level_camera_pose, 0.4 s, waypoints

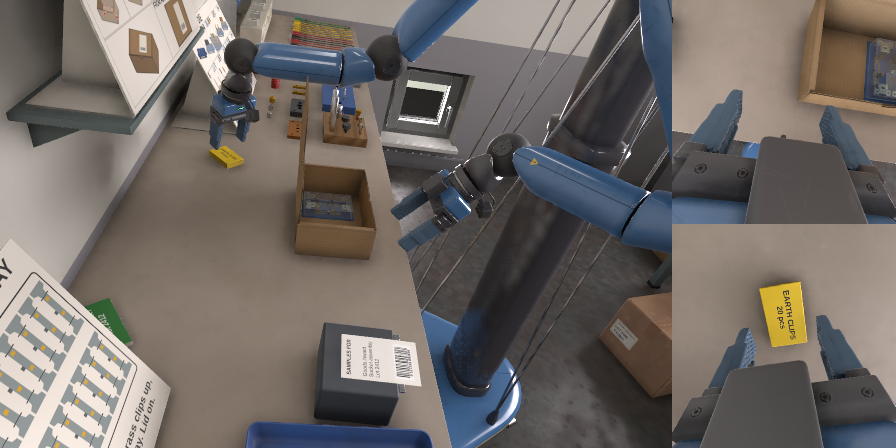R -186 559 1048, -15 98 15, 69 0 72, 68. L 204 504 693, -64 77 -3, -4 0 100, 86. Base. Camera 623, 9 59 80, 99 -15 0
R453640512485598515569500572068 L551626423436577497496500600086 B500500500

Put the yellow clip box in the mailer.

R451652514486598515571500571068
